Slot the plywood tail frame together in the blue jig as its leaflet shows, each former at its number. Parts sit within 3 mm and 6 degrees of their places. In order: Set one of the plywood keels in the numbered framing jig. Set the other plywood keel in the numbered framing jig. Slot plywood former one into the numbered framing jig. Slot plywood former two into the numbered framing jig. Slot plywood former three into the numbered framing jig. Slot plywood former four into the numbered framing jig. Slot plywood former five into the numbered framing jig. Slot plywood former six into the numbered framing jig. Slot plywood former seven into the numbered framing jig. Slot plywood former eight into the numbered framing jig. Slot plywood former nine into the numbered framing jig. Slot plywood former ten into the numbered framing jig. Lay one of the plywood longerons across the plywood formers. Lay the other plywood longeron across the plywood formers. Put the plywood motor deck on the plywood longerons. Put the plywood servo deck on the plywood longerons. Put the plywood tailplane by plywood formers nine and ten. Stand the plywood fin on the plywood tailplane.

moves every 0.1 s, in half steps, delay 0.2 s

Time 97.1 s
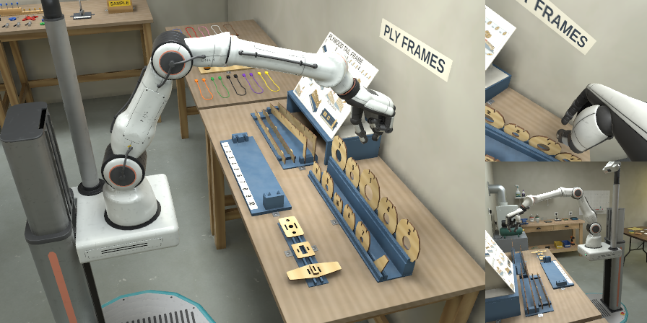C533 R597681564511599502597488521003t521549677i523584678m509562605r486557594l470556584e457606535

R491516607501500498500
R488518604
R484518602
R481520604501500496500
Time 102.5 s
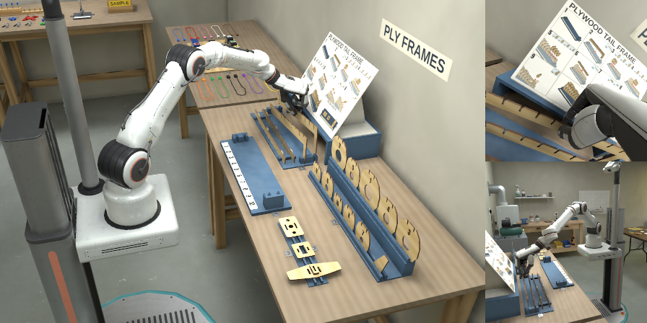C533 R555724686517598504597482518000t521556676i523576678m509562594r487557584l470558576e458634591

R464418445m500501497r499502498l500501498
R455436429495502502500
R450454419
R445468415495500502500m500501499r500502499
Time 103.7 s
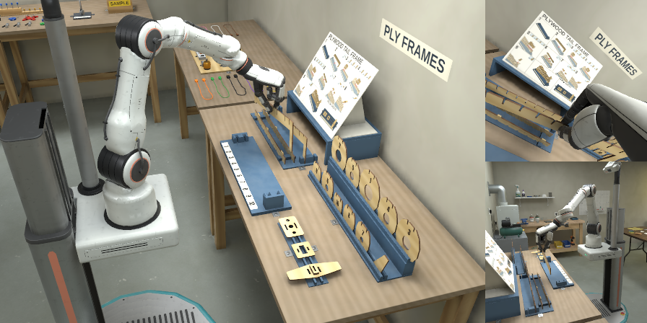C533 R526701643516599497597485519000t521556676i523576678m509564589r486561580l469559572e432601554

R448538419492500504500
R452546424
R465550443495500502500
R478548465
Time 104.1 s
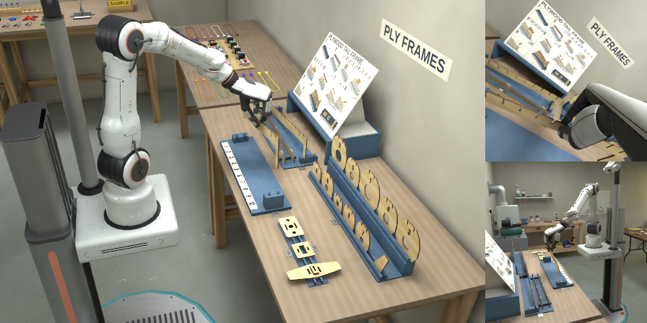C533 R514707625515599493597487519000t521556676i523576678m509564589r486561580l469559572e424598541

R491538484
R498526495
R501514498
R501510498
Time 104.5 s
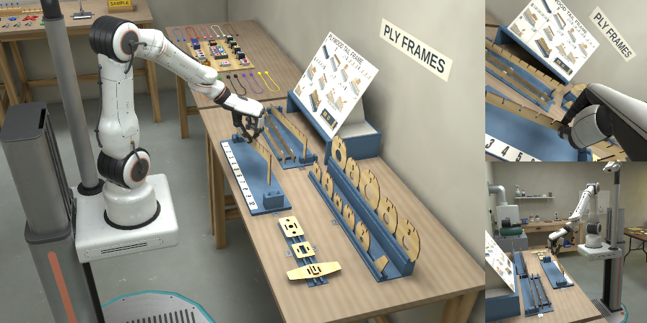C533 R508717616514599492597488519000t521556676i523576678m509564589r486561580l469559572e422597539

hold
hold
hold
hold
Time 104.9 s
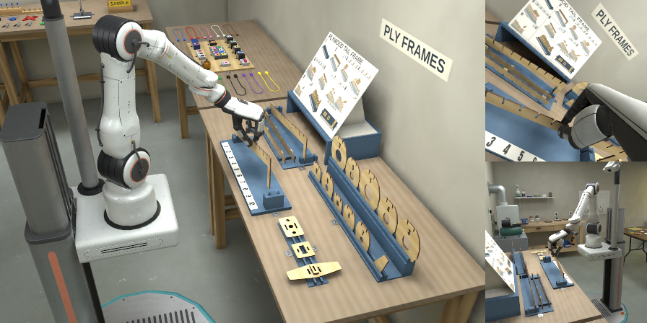C533 R508720616514599491597488519000t521556676i523576678m509564589r486561580l469559572e423598541

R499498497
R498498495
hold
R499498496
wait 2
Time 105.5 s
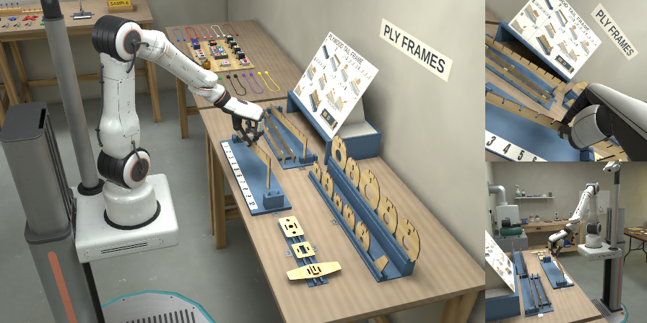C533 R508719616514599491597488519000t521556676i523576678m509564589r486561580l469559572e423597540

R498506499499500496500
R497514501500500494500
R498522499
R499526497
R501528498
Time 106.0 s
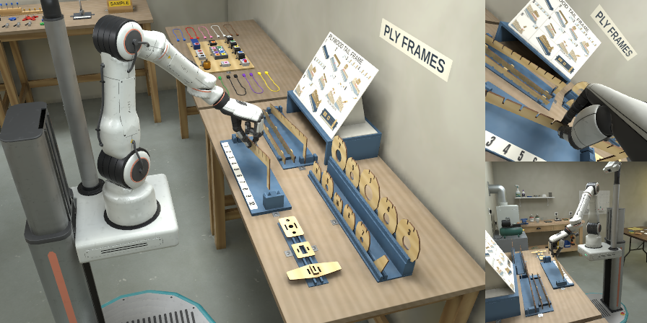C533 R508722616516598491597486519000t521556676i523576678m509564589r486561580l469559572e424598543

R500524500
R497516503
R496506505
R499502504t503514496
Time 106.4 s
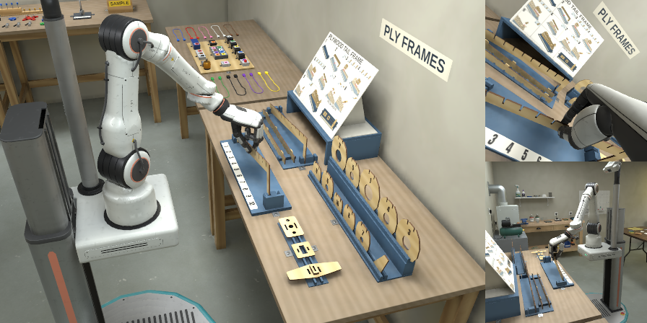C533 R508727616516598491597486519000t521556676i523576678m509564589r486561580l469559572e426599546

R499504502502500501500
R501508498506500500500
R501512492508500501500
R501516490508500503500
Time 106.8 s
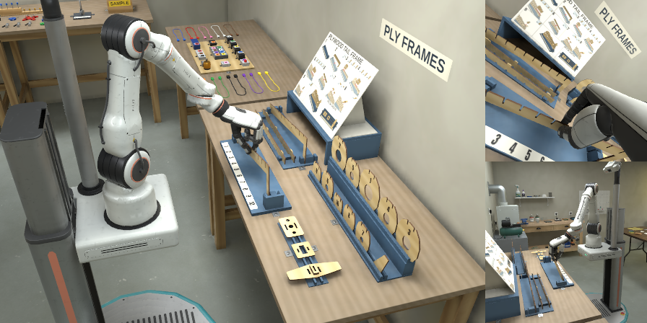C533 R508728618516598491597486519000t522557676i523576678m509564589r486561580l469559572e427599547

R501518490509500503500
R503516491510500501500
R501514492508500501500
R500510494
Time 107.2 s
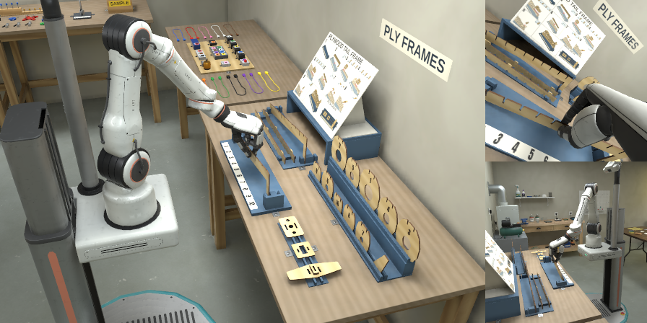C533 R508732617515599497597486518000t522557676i523576678m509564589r486561580l469559572e428599547

R501506496502500501500
R499506496
hold
R499504496500500500500
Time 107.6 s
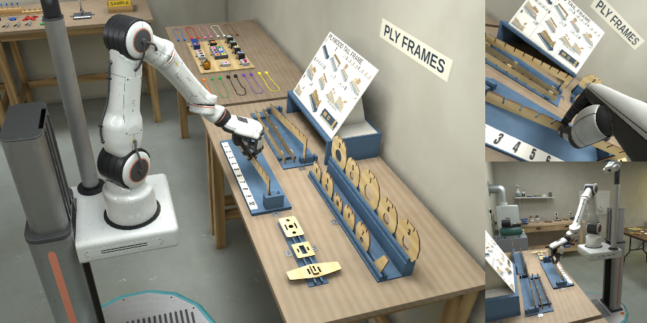C533 R508734616514599502597486518000t522557676i523576678m509564589r486561580l469559572e428599547

hold
R501498498
hold
hold
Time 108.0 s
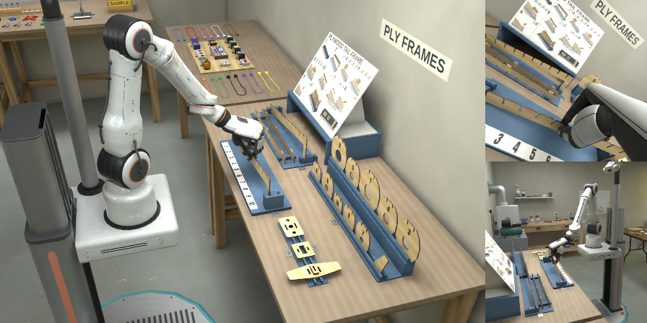C533 R508734616514599502597486518000t522557676i523576678m509564589r486561580l469559572e428599547

hold
Rt501512496i502487496
Rt501505498i501495498
R499500497t500499500i500501500
Rt500499500
Rt500498500i499502500
Rt500498500
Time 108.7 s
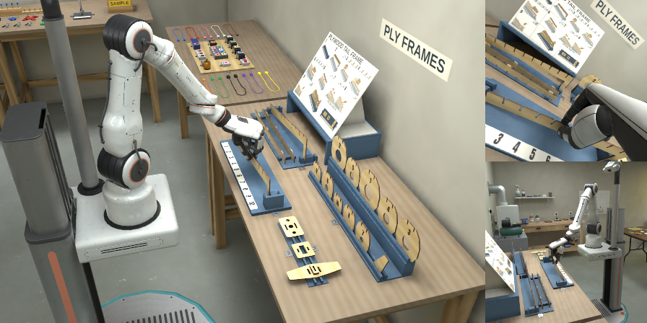C533 R508734616514599502597486518000t521555676i523578678m509564589r486561580l469559572e428599547

Rt500496500i499505500m500500501r500500501l500500501
Rt500495500i499506500m500501505r501498506l500497504
Rm500498509r500498505l500497507
Rm500498511r500496506l500499505
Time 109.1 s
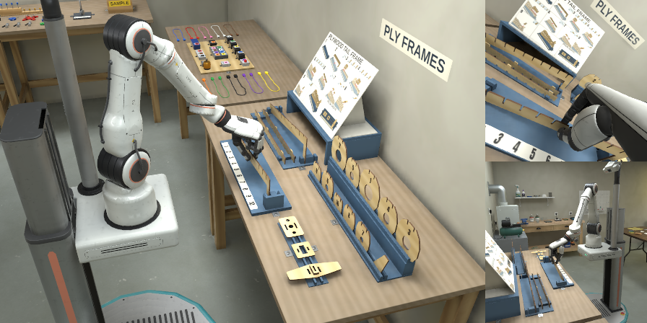C533 R508734616514599502597486518000t521552676i523580678m509564590r486560581l469559573e428599547

Rr499499507l501500502
R501492498m500500503r500499506l501500502
R499484497m500500503r500501505l501500502
R499474497r500500503l500500502
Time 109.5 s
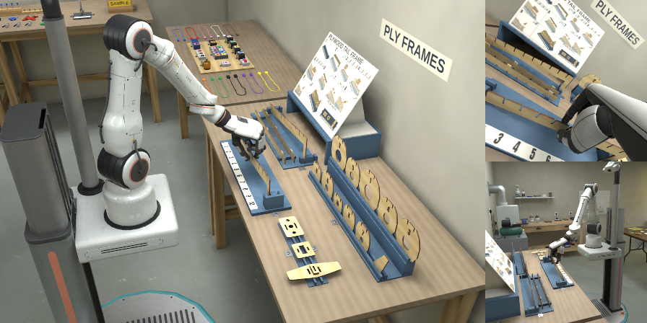C533 R508734616514599502597486518003t521549676i522584678m509562602r486557591l469556579e428599547

R501466498m499500503l500500502
R507460509l500500502
R516456527l501500502
R530460553499500502500l501500502
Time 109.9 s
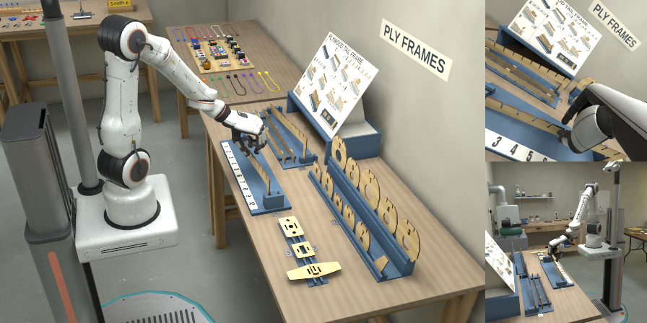C533 R508728616514599502597486518003t521549676i522584678m509562605r486557594l469556582e426598543

R543470578
R549480591l500499501
R551484592502500501500
R553488592502500501500
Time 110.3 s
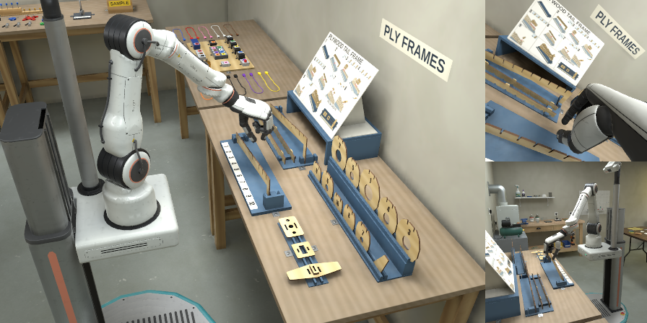C533 R517720632513599501598487518003t521549676i522584678m508562605r486557594l470556584e431600551

R553492592
R551496592502498501500
R553498592
R553502592
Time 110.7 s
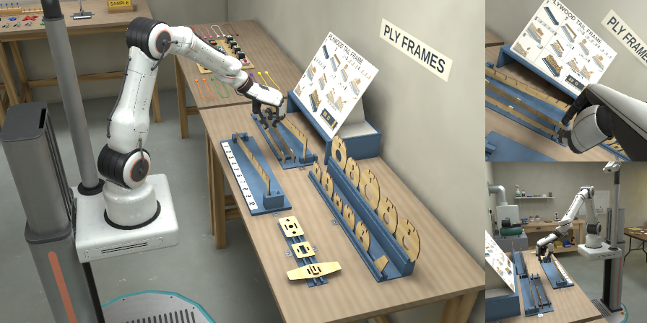C533 R527719651511599501598489518003t521549676i522584678m508562605r486557594l469555584e438605563

R550506593503500499500
R551514592
R548522587
R535532563
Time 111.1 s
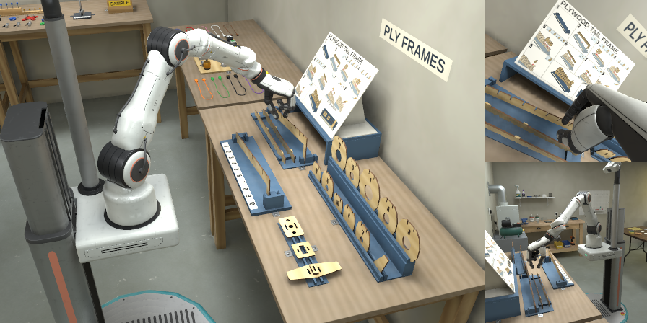C533 R539720671510600500598491518003t521549676i522584678m508562605r486557594l469555584e448617578

R520536534
R510538514505500498500
R503538503
R501532498
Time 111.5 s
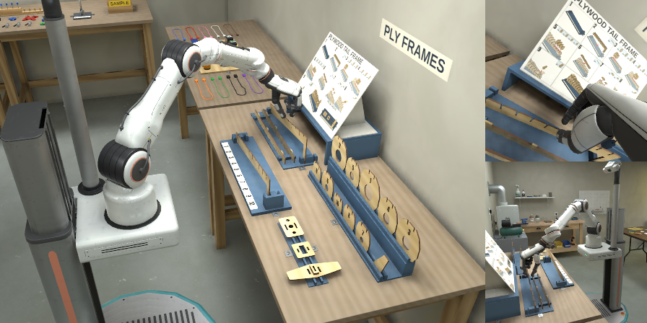C533 R546728683510600501598490519003t521549676i522584678m508562605r486557594l469555584e455631589

R499524497
R497514497
hold
R499496496500500500500
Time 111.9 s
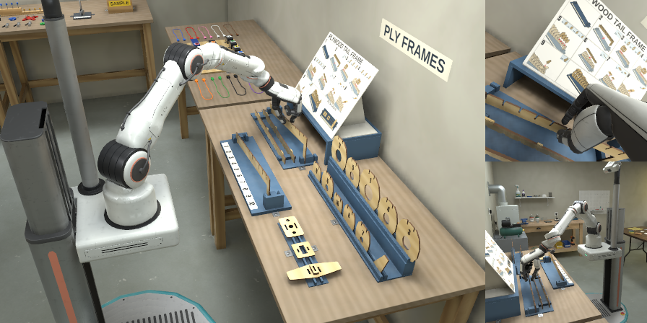C533 R546735684510599502598490518003t521549676i522584678m508562605r486557594l469555584e456634591

hold
hold
Rt500501500i500498500
Rt500504500i501495500
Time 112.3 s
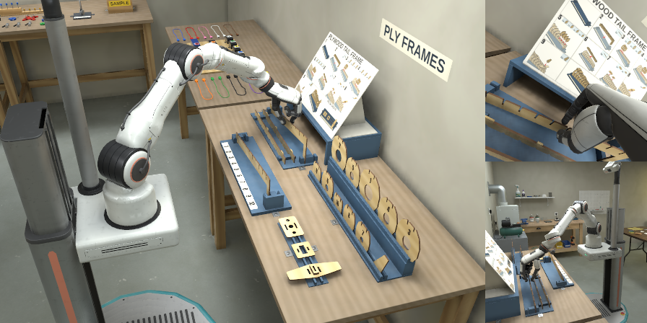C533 R546735684510599502598490518003t521549676i522584678m508562605r486557594l469555584e456634591

Ri501494500
Rt500504500i501494500
Rt500504500i501494500
Rt500504500i500495500
Rt500501500i500497499
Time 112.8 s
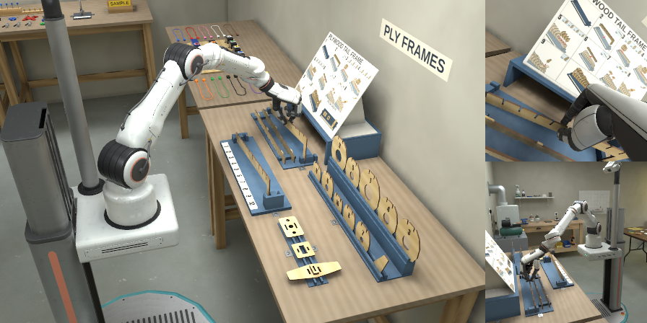C533 R546735684510599502598490518000t521553676i523578679m508562605r486557594l469555584e456634591

Rt500505498i501492497m501500499r500500498l501500499
Rt501511496i502488495m501500495r500500496l501501496
Rt502517494i502488495r500500496
Ri502490495m500500495r500500496l501501496
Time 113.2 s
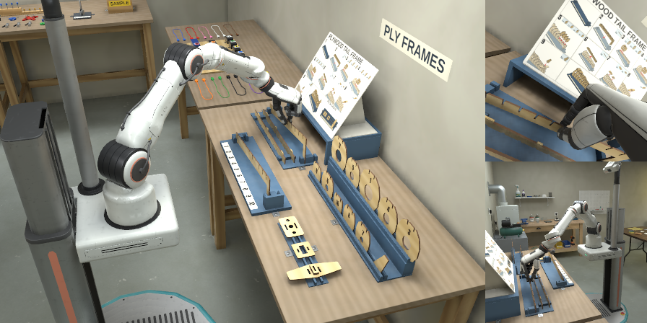C533 R546735684510599502598490518000t521553677i524573678m509562605r486557593l470555584e456634591

R496486499t502516495m500500496r500500496l501501497
R498470499t502516495i502489495m500500496r500500496l501501497
R499456497t501514496i502486495m500500496r500501496l500501497
R499450496t502512496m500500496r500501496l500501497
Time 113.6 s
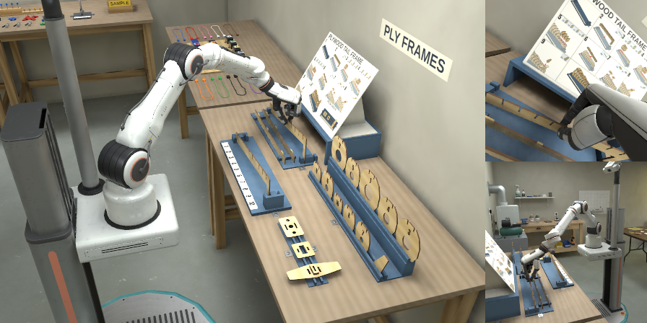C533 R546734684510599502598490518000t521555676i523575678m509562598r486557588l470557579e456633591

R494450485i503484494m500500496r500501496l500501497
R486452472498500499500i503485494m500500496r499501496l500501497
R475456449
R466458427496500499500m500501497r499502498l500501498
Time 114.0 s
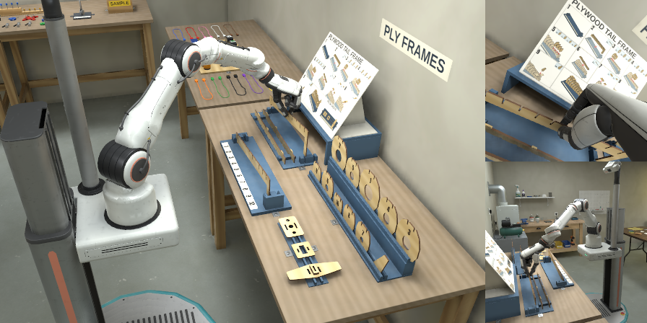C533 R546725683510599502598490518000t521556676i523575678m509562593r486558583l470558575e454629588

R462466413
R459472410494500500500
R457478409m500501500r500502499
R457480409494502500500
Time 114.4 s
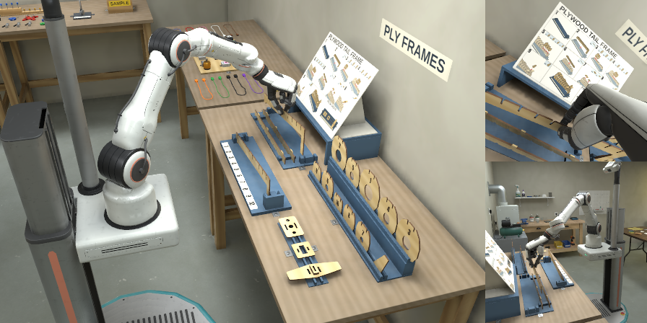C533 R539716669512599501598488519000t522556676i524575678m509563589r486559580l469560572e448616577

R459482405494502500500
R458486407493502502500
R459490405491502501500
R460494408
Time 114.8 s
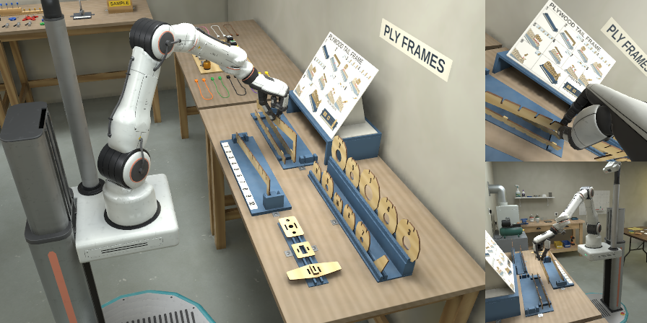C533 R529712647513599497598488519000t522556676i524575678m509564589r486561579l469560572e436604559

R458500407494500500500
R459506410494500500500
R469516430
R480526455496502501500
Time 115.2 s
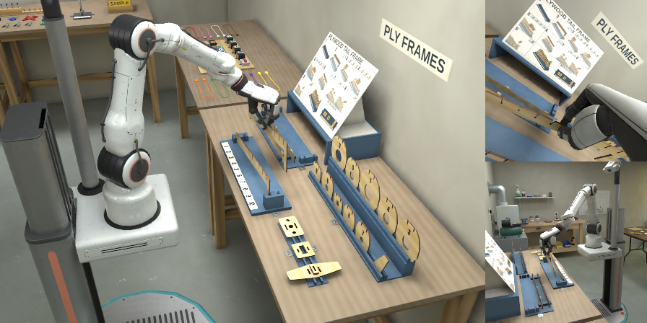C533 R520711627514599493597488519000t522556676i524575678m509564589r486561579l469560572e427599545

R491528478
R496524492
R499516497
R499510497
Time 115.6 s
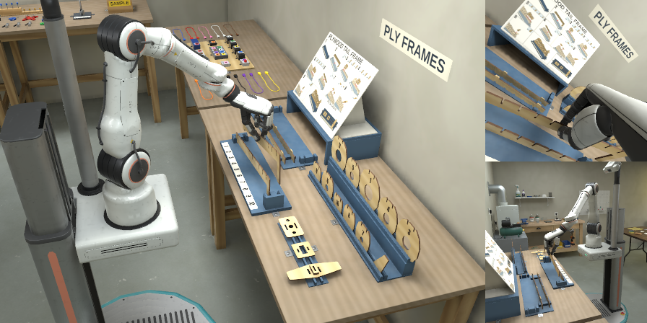C533 R516716619514599492598488518000t522556676i524575678m509564589r486561579l469560572e426598543

hold
hold
hold
R501506498496502501500
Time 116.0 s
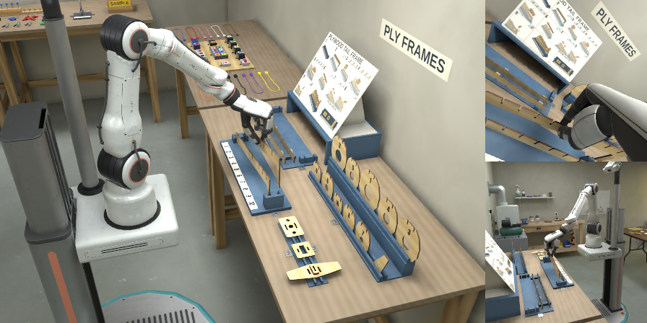C533 R516719619513599491598488518000t522556676i524575678m509564589r486561579l469560572e427598545

R503516497493504502500
R503522499496502501500
R501524498
R499526497
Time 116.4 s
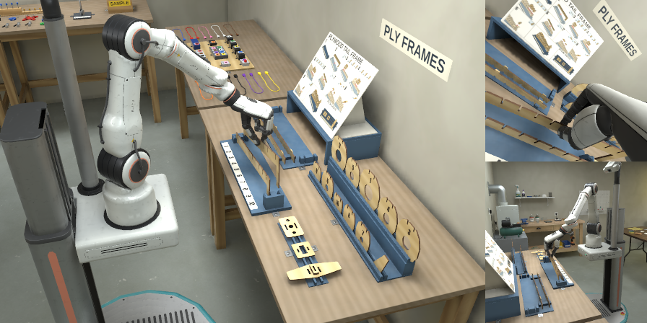C533 R516720618513598488598490517000t522556676i524575678m509564589r486561579l469560572e428599547

R498526499
R497516501
R497506503
R496504505
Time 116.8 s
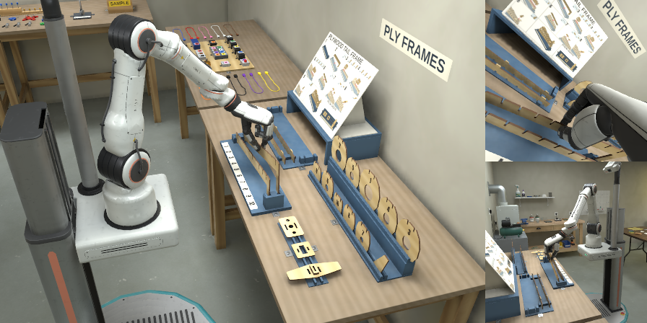C533 R516726619513598487598490517000t522556676i524575678m509564589r486561579l469560572e431600551

R499504504502500501500
R501506498506500502500
R503510492508500501500
R501516490510500501500
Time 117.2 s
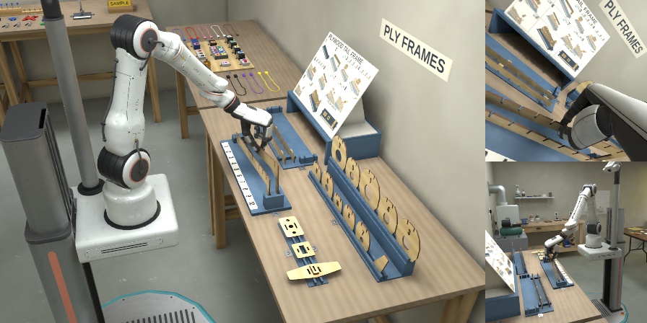C533 R516728620512598488598490517000t522556676i524575678m509564589r486561579l469560572e431601552

R500518487509500503500
R501516490508500503500
R501514492508500501500
R500510494
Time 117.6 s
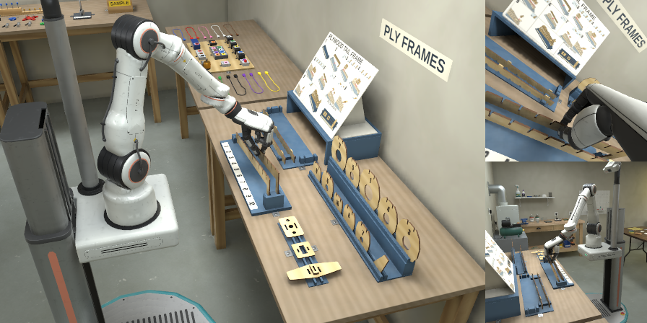C533 R516732619511599494598490517000t522556676i524575678m509564589r486561579l469560572e432600551

R499506496504500501500
R499506496
Rt503513496
hold
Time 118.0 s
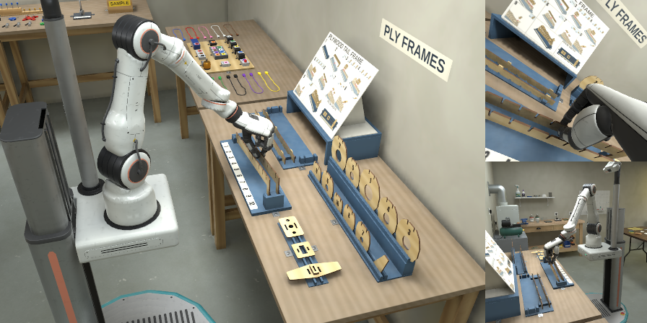C533 R516734618510599498598490516000t521556676i524575678m509564589r486561579l469560572e433600551

hold
Rt502506498i501493498
R499502496t499500500i500499500
Rt500499500i500501500
Rt500498500i500501500
R501500498t500498500i500502500
Rt500497500i500502499
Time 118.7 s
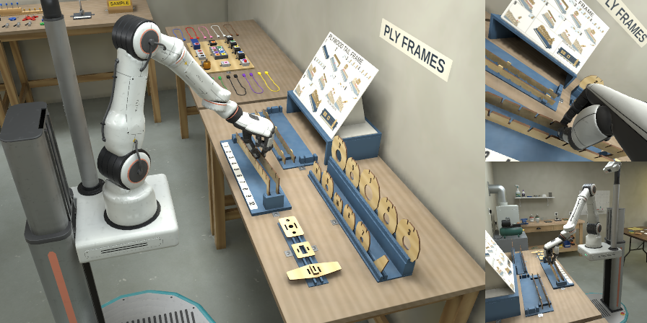C533 R516734618510600499598491516000t521554676i524576679m509564589r486561579l469560572e433601551

R501498498t500493500i499507499m500497504r500498505l501498505
R503498499t500492501m500499505l500498504
R503496499t500491501m500499510r500498510l501497508
R499492497t500491502i499501501m500500507r500498507l500499505
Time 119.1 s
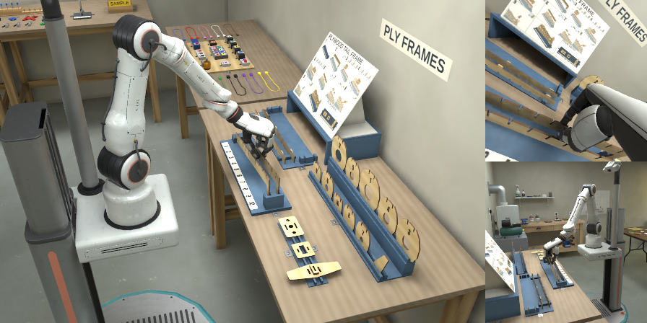C533 R517734618509600498598491516000t522553675i524579678m509563590r486560581l469559573e433601551

R499474497m500500504r500500505l500500504
R499458496t499492501m499500503r500500503l500500502
R510448489t499496501m499500503r500500503l501500502
R524446479t500504500m500500503l501500502
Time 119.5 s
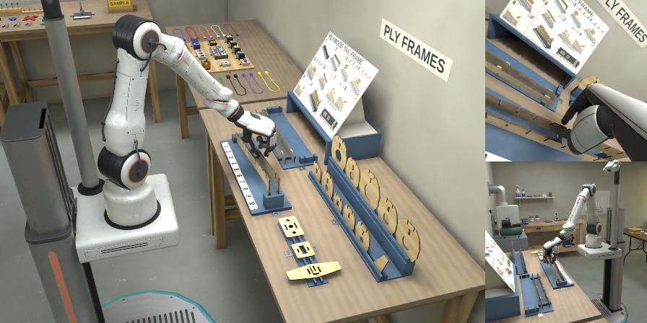C533 R517732618509600498598491516006t522546677i523584678m509562599r486558590l469557581e432600550

R547448463t500506500m500500503r500499502l501500502
R566450449t500506499m500500503l500499502
R577454442
R578460440l500499501
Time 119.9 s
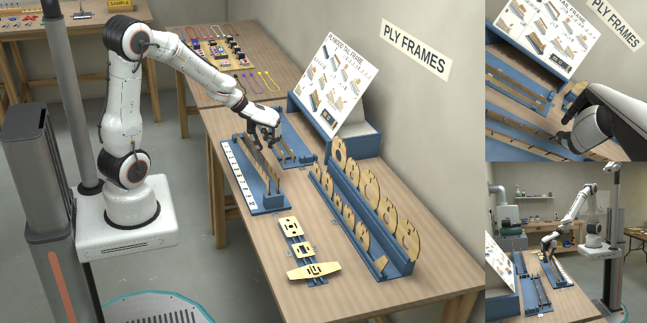C533 R523721614510600498598491516006t522546677i523584679m509562603r486557593l470556583e428598543

R580464439501500498500
R580466439501498498500
R580468439
R580470439501500498500
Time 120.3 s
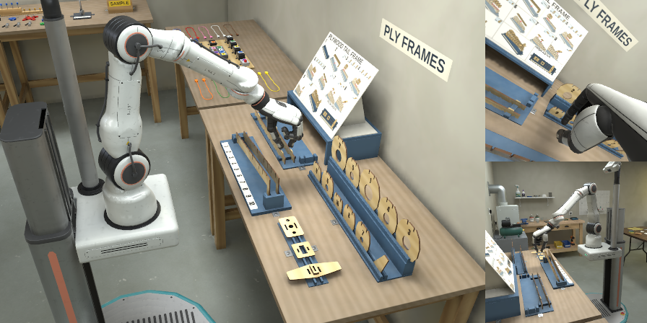C533 R540712601509600499598491517002t522549676i523584679m509562605r486557594l469555585e430598540

R581472437
R581474437501500498500
R581476437
R582478435501498498500
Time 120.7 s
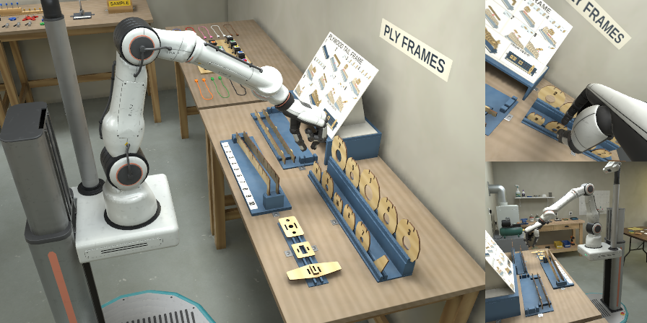C533 R558706588509600500598491517002t522549676i523584679m509562605r486557594l469555585e436599539

R584480436
R583484438
R581488437501500498500
R581490437
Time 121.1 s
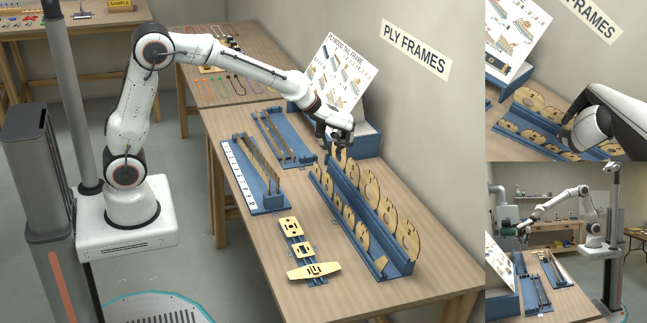C533 R576701574509600501598491518002t522549676i523584679m509562605r486557594l469555585e446602538

R581498437501500496500
R573510443
R550524460
R525534481501500498500
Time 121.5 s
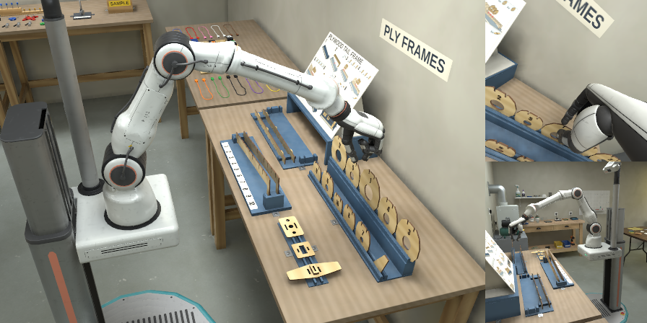C533 R595700561509600502598491519002t522549676i523584679m509562605r486557594l469555585e460608536

R506538496
R498536499
R496530501
R497522501
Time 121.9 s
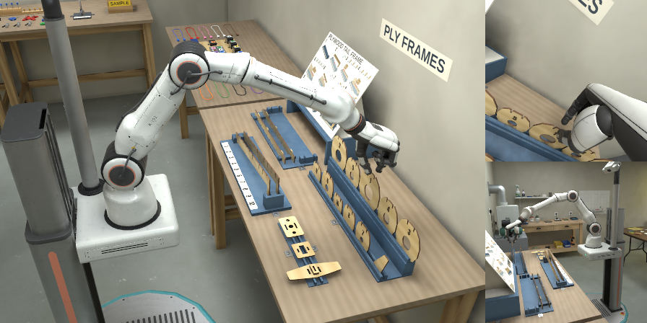C533 R602706555509600502598491519002t521549676i523584679m509562605r486557594l469555585e467613534

R497512501
hold
hold
hold
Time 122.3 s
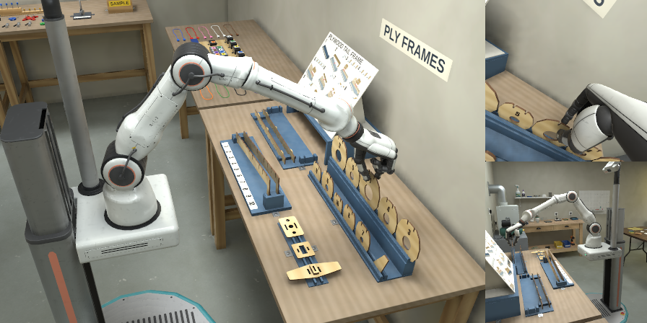C533 R602712555510600502598490519002t521549676i523584679m509562605r486557594l469555585e469614535

hold
hold
R497498501
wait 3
Rt500504500i501494500
hold
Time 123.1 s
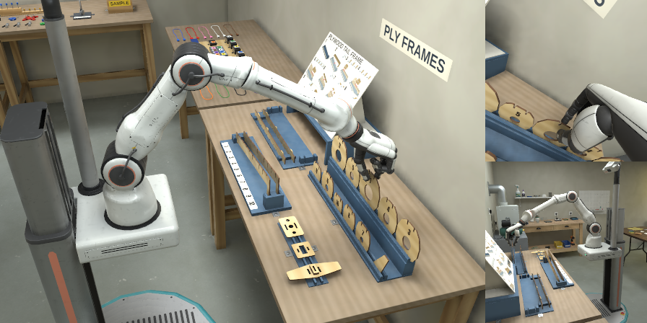C533 R602712555510600502598490519002t521549676i523584679m509562605r486557594l469555585e469613535

Rt500504500i501493499
Rt500504500i500494499
Ri500496500
Rt500501499i500498499
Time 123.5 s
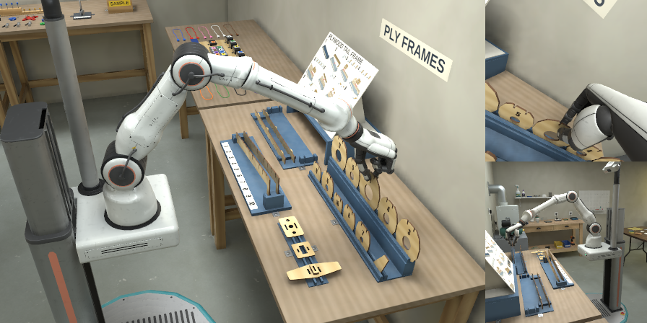C533 R602712555510600502598490519000t522553676i524577678m509562605r486557594l469555585e469613535

Rt500507498i501493497m500500497r500501497l501501498
Rt501512496i502488495m500500495r500500496l501501496
R498492499t501514495i502487495r500500496
R496482499i502486495m500500495r500500496l501501496
